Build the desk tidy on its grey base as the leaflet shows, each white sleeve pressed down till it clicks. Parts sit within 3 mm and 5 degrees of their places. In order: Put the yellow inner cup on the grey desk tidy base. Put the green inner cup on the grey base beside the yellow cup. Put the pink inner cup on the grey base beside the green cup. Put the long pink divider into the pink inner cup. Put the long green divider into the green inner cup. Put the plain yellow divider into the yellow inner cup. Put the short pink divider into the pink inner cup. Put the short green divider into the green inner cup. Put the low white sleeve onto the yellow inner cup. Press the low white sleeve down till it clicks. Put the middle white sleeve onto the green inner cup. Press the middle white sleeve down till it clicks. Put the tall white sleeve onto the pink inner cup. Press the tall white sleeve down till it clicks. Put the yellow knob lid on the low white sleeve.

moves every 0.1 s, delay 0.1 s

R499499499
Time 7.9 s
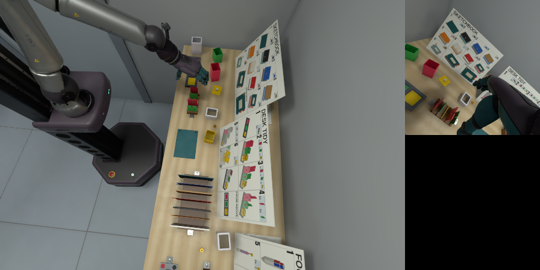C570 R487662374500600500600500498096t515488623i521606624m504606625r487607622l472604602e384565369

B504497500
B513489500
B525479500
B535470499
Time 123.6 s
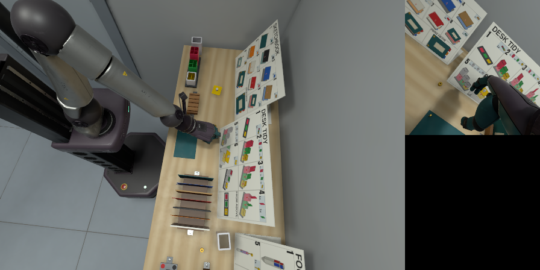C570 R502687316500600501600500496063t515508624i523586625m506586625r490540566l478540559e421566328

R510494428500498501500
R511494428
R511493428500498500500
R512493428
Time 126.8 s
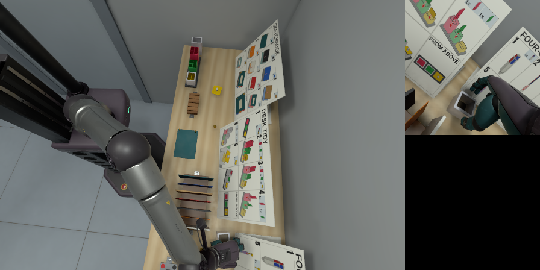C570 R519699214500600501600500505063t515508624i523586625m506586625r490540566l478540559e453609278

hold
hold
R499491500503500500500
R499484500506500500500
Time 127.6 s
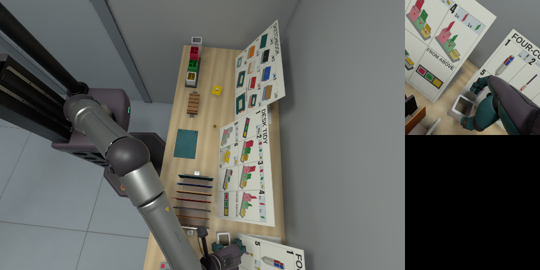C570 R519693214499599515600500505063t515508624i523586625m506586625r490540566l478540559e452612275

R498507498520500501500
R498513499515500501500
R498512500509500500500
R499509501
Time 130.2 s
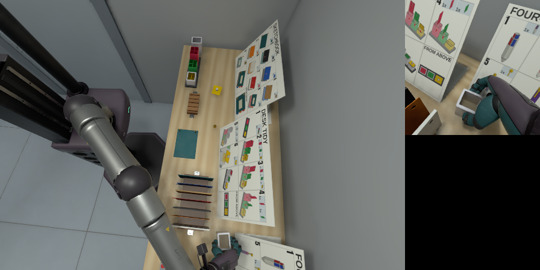C570 R519706214499593537600499505047t515516624i523578625m506578625r490540566l479539560e449634262

Rt504543485i498480496m499481494l501500497
R499497501t504538487i498481496m499482495r500500497
R499488501t504535488i499480496m500481495r500500497l501501497
R499476501t503530491i499483497m500484496r500500497
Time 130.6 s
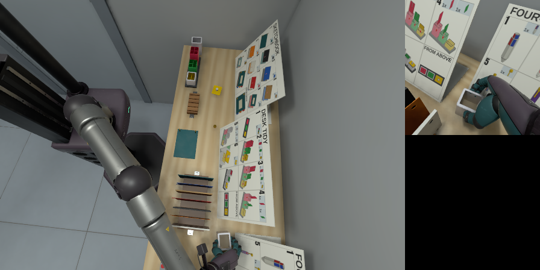C570 R519706214499593538600500505043t515520624i523578625m506578625r490540563l479539557e449634262

R499458502t502525494i499486498m500487497r500500497l500500498
R499444503t502519496i499489499m499490498r500500497l500500498e495469506
R498435510t501514497i499491499m500492498l500500498e495457512
R496433518t501511498i499493499m500494499r500501497l500501498
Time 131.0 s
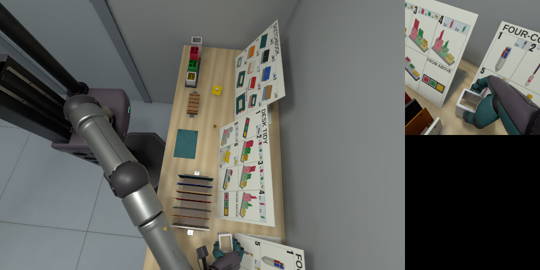C570 R519692214499593537600499505044t515519624i524578626m506578625r490540559l479539554e448628264

R494440533500501501500t501509499i500494499m500495499
R492450547t501513498i500493499m500494499l500501499
R489466559500501500500t502518496i499491499m500492498r499501499l500501499
R488479566500501500500t502521496i499491499m500491498
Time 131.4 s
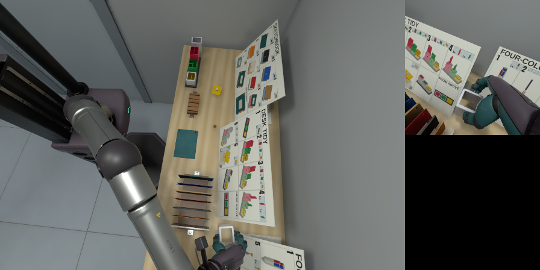C570 R518674225499593537600500504045t515518624i524577625m507578625r490541557l479541552e448609273

R486491570500501500500i499490499r500502499l500501499e488445551
R486497572m499490498e485452548
R486501573500501500500e482457546
R486503573500501501500t502519496m499491498e481463544
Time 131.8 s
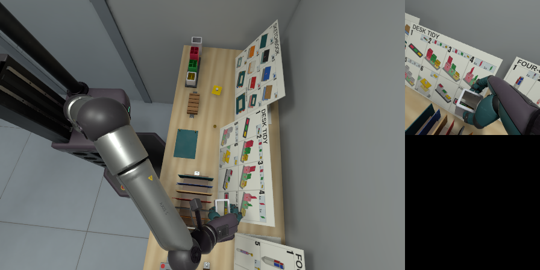C570 R514671247500593537600499502044t515519624i524578626m506578625r490543556l478542551e445590290

R487503573500502501500t501518497i499491499
R487503572
R486503572500502500500t501516497m500492498
R486503572
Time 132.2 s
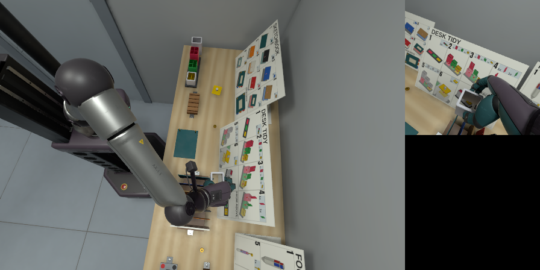C570 R511672271500593537600500500044t515519625i523578626m506578625r490543556l478542551e438578304

R486503572500501500500t501515497i500492499
R487503572500501500500m500493498
R487503571
R487503571500501500500t501516497
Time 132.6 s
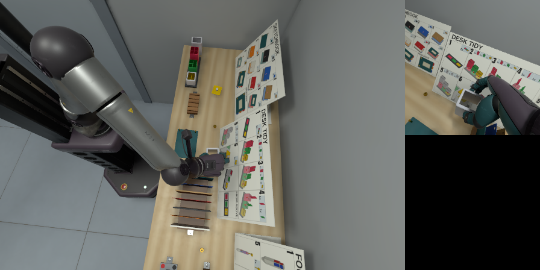C570 R507673294501593537600499499045t515518625i524578626m506578625r490543556l478542551e430571315

R486503571500502500500t501517496i499491498m500492498
R486503572t501518496
R486503571
R486503571501501500500t501520496i499490499m500490498
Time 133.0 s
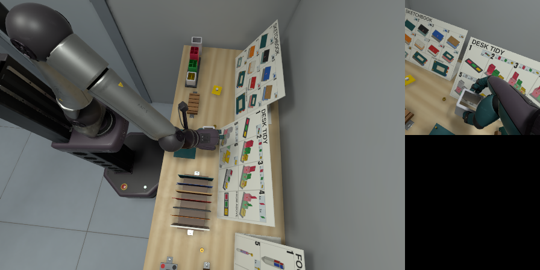C570 R504674317502593537600499497044t515519624i524578625m506578625r490543556l478542551e421566323

R487503570t502522495i499489499
R486503571500502500500
R486503571500502500500
R486503571t501521495
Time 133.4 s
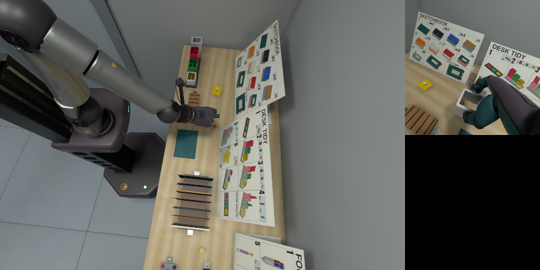C570 R500676341502593537600500495044t516519624i524578626m507578625r490543556l478542551e414564328

R487502571500501500500t501520496
R487502570500501500500t501519496i499490498
R487503565500502500500
R487503560m499491498
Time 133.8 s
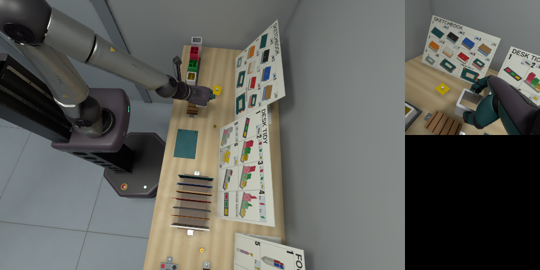C570 R497677364503593537600499494044t515519624i524578625m507578625r490543556l478542551e411563332

R488503557t502518496i499491499
R489502556501501500500
R489502557501501500500t502520496i499490499
R488502560500502500500
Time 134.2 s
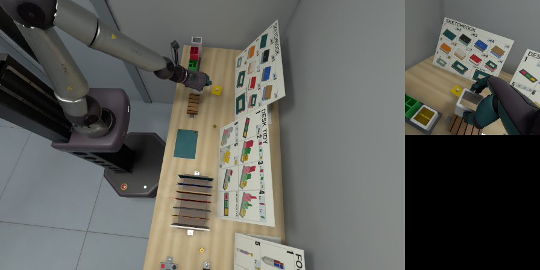C570 R494678385503593537600500492044t516519624i523578625m506578625r490543556l478542551e409565347

R487502565
R487502569
R487502571501501499500
R487502570501502499500e480520547
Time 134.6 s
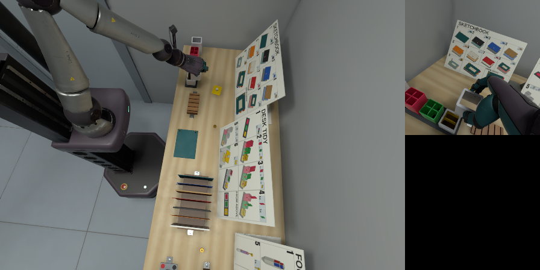C570 R491679404503593537600500491044t516519624i523578626m506578625r490543556l478542551e405568359

R486504567e481521544
R489509554e486521539
R492515537e492520533
R496515519t500519496e496515523
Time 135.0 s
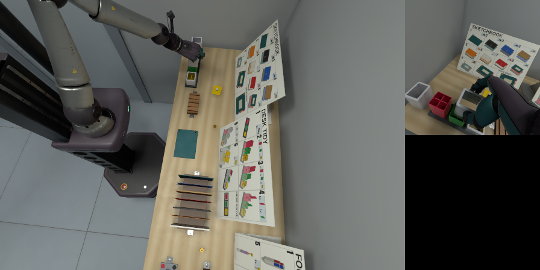C570 R487681425505593537599499489044t516519624i523578626m506578625r490543556l478542551e400574373

R497511508e499510514
R499505502e500505507
R499501500500500500500e500502503
Re500501502
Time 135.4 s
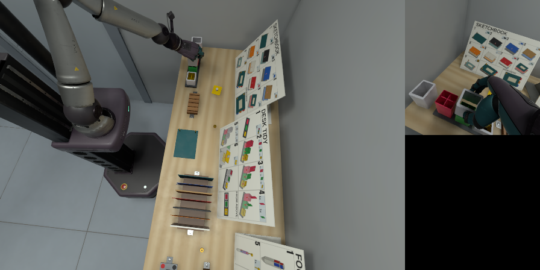C570 R487685428505593537599499489044t515519624i523578626m506578625r490543556l478542551e399578379

hold
hold
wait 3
R499500498
R499500497
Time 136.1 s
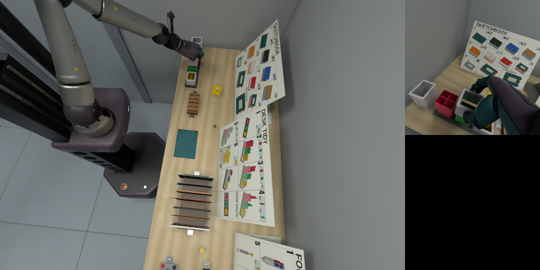C570 R487685428505593537599500489044t515519624i523578626m506578625r490543556l478542551e399578379

hold
hold
R500499498
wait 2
R498502499500501500500
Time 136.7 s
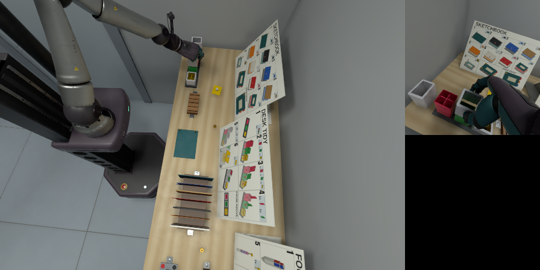C570 R487685428505593537599500489044t515519624i523578626m506578625r490543556l478542551e399578379

R497505499
R497508499
R498511499
R499517498
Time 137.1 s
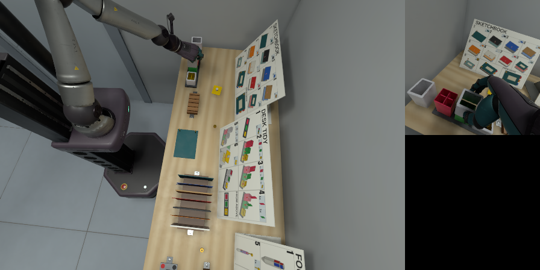C570 R486687428505593537599500488044t515519624i523578626m506578625r490543556l478542551e399579381

R499524498
R499530499
R499533499
R499528499
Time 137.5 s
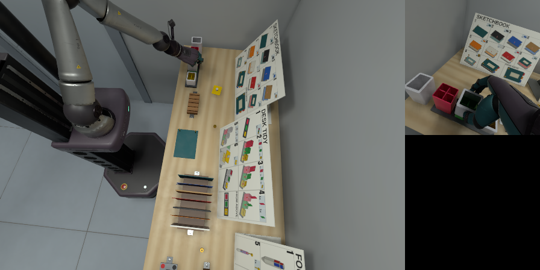C570 R486695428505593537599500488044t515519624i523578626m506578625r490543556l478542551e399583386

R499521499t501514497i500492499m500493498
R499512499t500505500i500497500m500497500
Rt500499500i500501500m500501500
Rt500497500i500503500m500503500
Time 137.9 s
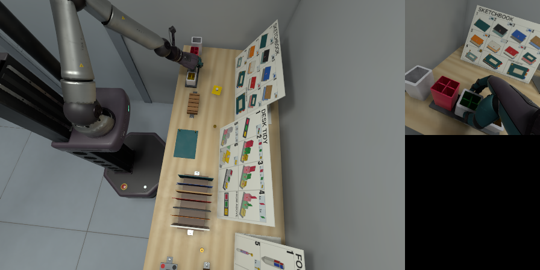C570 R486702428505593537599500488046t515518625i524578626m506578625r490543556l478542551e399589392

Rt500497500i500505500m500505500
hold
R500499499t500497500i500501500m500501500r500499502l500499502
Ri500499500m500499500r500499504l500499503
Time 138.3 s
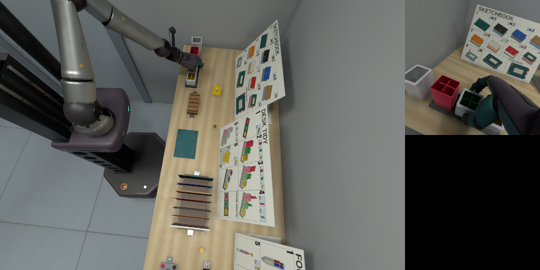C570 R486702428505593537599500488053t515515625i524583626m506583625r490543556l478542551e399590392

Rr500497505l501498506
Rr500499506l500499504
Rl500500502
Rr499501503l500500502
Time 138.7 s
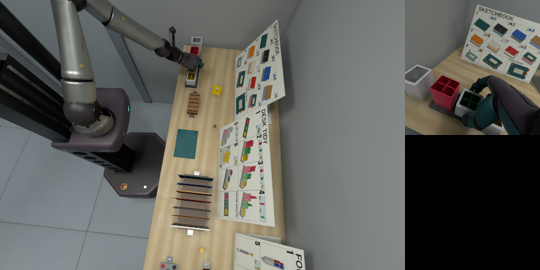C570 R486702428505593537599500488054t515513624i524582626m506582625r490540563l478540556e399590392

Rr500500502
Rr500500502
Rl500500501
R499498499498500500500r500500501
R500496500495500500500l501500501
R500493502490500501500
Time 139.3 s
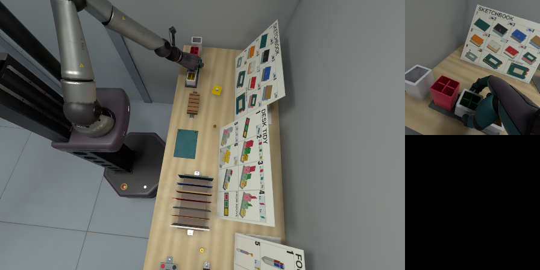C570 R486702428505593536599500488054t515513624i524582626m506582625r490541566l478540558e399590392

R500490503485500501500
R501487503481500502500l500499501
R501486503478500502500
R501486503479500502500
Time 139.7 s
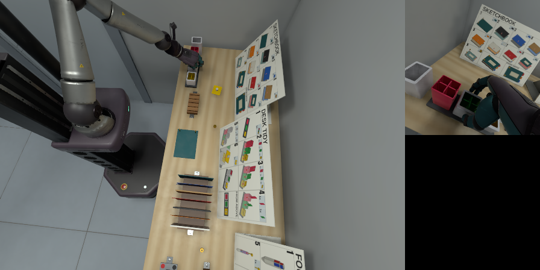C570 R486700428504597523599499488054t515513624i524582626m506582625r490541566l479539559e400588390

R500489503483500502500
R499492502488500502500
hold
hold
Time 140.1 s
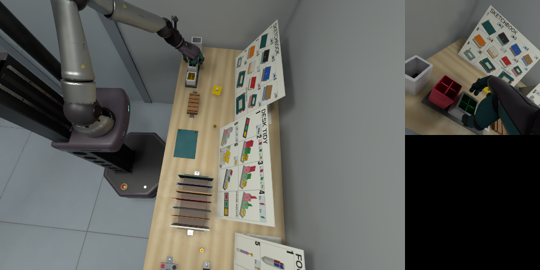C570 R487696428501600503599499488054t515513624i524582626m506582625r490541566l479539560e402588390

hold
Rt500512500i500488500m500488500
hold
R500499499t500503500i500496500m500496500
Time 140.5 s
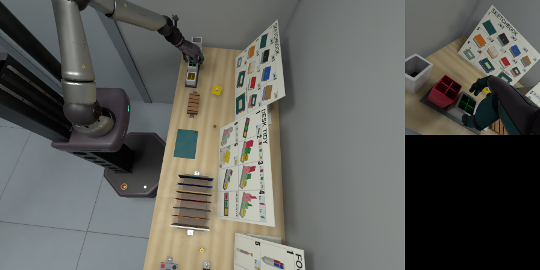C570 R487696428500600500599500488049t515515625i524579626m506579626r490541566l479539560e402588390

Rt501511498i500494499m500495498r500500499l500501499
Rt500503500i500497500m500497500r500499500l500501500
Rt501510498i499493499m500494499r500500499l500500499
Rt500498501i500499500m500501501r500500501l501500500
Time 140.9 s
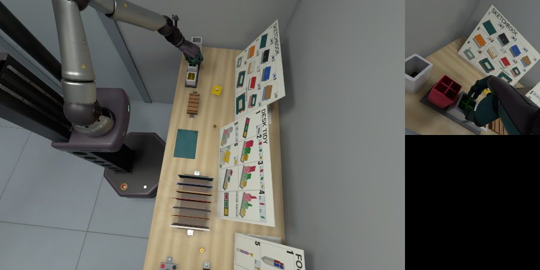C570 R487696428500600500599500488027t515527624i524569625m506569625r490540566l478539559e402588390

Ri500501500m500501500
R499502499l500500501
R499507499
R499511499
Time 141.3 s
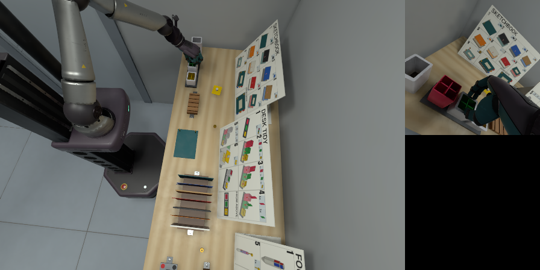C570 R487696428500600500599500488028t515526625i523568625m506569625r490540566l479539560e402588390

R499515499
R499517499
R498517499
R498517499t501503499i501502501m501501501
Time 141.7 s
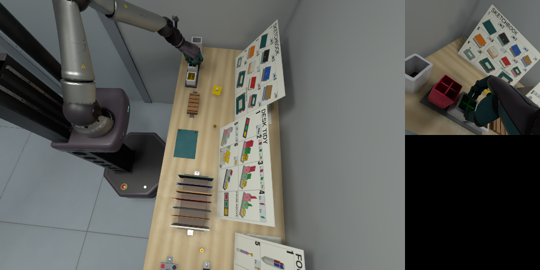C570 R487697428501600501599499488030t514523625i523567625m506568624r490540567l478539560e402589391

hold
Rt501504499m501501502
Ri501503501m500502501
Rt501509498i500500501m500499500r500500498l500500499
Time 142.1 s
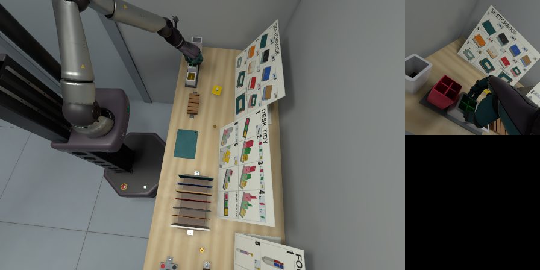C570 R487697428502600501599498487031t515522624i523567624m506568624r490540567l478539560e402589391

R498516499499499502500t501516497i500497500m500496499r500500497l501500497
R498514499t502522495i499493499m500493498
R498506499t502524494m500493498r500500497l501501497
R499495500t502521495i500493499m500497499r500500497
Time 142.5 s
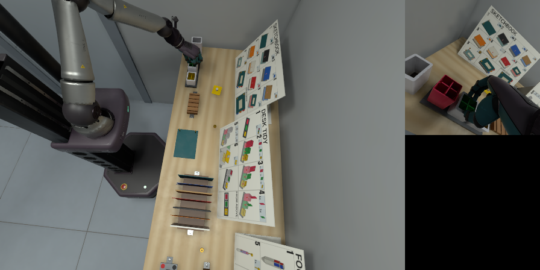C570 R487697428502600501599498488028t514523624i523568624m506563623r490540564l479539557e402589391

R500480506500499502500t502517496i500494499m500501501r500500497l500500498
R503466515503499501500t502509498i500499500m500504502r500500497l500500498
R505466530508498500500t500490503i501507502m500508503r500500505l500498503
R505476546512497499500t499483503i501510502m500510502r499501504l500499503
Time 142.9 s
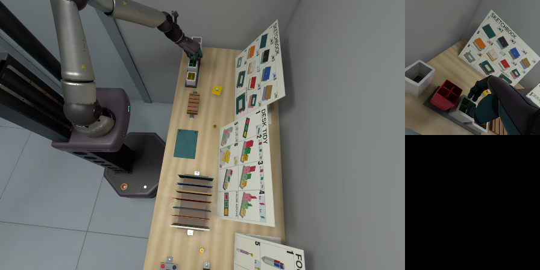C570 R487691432501600503599500488012t516537622i523564624m506564624r491540560l479540555e402587389

R506488557514496499500t500475502i501519501m500519501r499501504
R507495562515496499500t500476500i500522500m500522500r500500502l500500502
R507498563516496499500
R507500560515496499500l500500501
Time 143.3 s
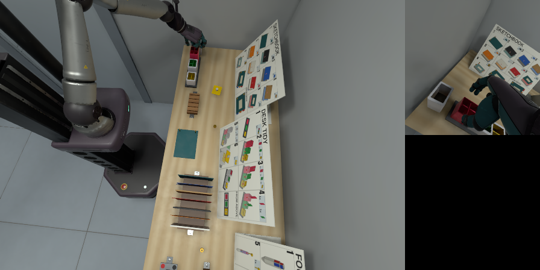C570 R490687450501599517600500492064t515508625i524587626m506586625r490540566l479539559e405588390

R505507546512497499500
R503514531509498499500
R501515516
R500510507
